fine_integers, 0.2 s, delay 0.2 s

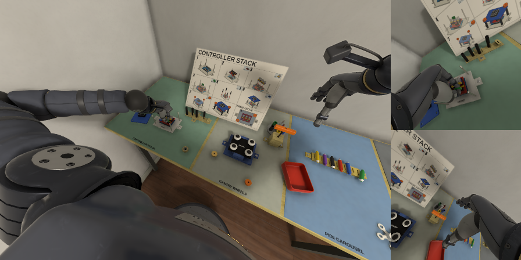R 524 -158 1093, 0 0 -100, 100 0 0, 96, tips 15 -12 123, 21 106 124, 4 106 125, -13 107 122, -28 104 102. L 433 352 877, 0 -5 -100, -99 -16 1, 0, tips 13 -40 124, 16 -56 125, 7 -45 64, -10 -42 57, -22 -41 52. Head 27 53. Camera 116 34 1361, 53 27 -80, 45 -89 0
52353,-15800,109304,-22215,-22212,2,9600,1495,-1202,12307,2111,10564,12424,395,10632,12533,-1254,10667,12163,-2815,10435,10224,43263,35235,87685,23696,-20064,523,0,1334,-4031,12398,1609,-5589,12546,652,-4501,6424,-1003,-4179,5735,-2180,-4102,5202,4706,9305

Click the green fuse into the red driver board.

52385,-15783,109293,-22211,-22214,6,9600,1492,-1200,12307,2113,10562,12425,393,10631,12533,-1256,10666,12164,-2816,10434,10224,43245,35186,87790,23647,-19847,802,0,1425,-4729,12184,1719,-4875,12312,646,-4448,6434,-1054,-4133,5765,-2144,-4104,5194,4700,9306
